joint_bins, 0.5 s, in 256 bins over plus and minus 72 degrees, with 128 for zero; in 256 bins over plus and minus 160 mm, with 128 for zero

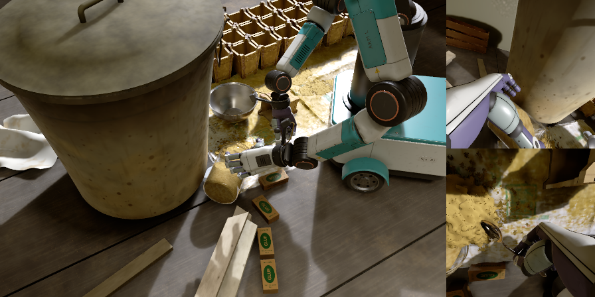R joints 28 8 -58 61 36 -47 125, 281 95 55, -14 86 -49, -16 -51 -85, 0, tips 16 41 121, 24 53 121, 6 55 122, -8 29 64, -17 31 56. L joints -7 34 -20 85 51 28 50, 384 267 196, 58 -64 -51, -74 -67 0, 93, tips 18 20 118, 24 -89 109, 5 -93 116, -14 -87 111, -33 -77 96. Torso joints 5. Camera 184 1193 1204, 18 -67 -72, -98 -21 -4

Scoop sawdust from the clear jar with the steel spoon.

135 122 130 114 134 132 119 0 128 129 128 128 128 128 128 128 128 128 128 128 128 128 128 128 128 128 128 128 128 128 255 128 128 128 128 128 128 128 128 128 128 128 128 128 128 128 128
